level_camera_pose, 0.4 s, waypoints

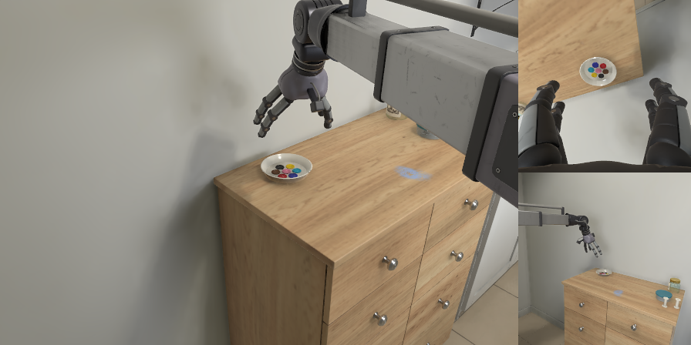R 65 373 848, -13 91 39, -96 -1 -29, 126, tips 18 -74 147, 18 74 147, -18 74 147, -18 -74 147. Camera 1424, -1 51 86, 100 2 0
R516593462487591539404499471126t500500500i500500500m500500500r500500500

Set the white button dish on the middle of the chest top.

R516617462488592538404499471126
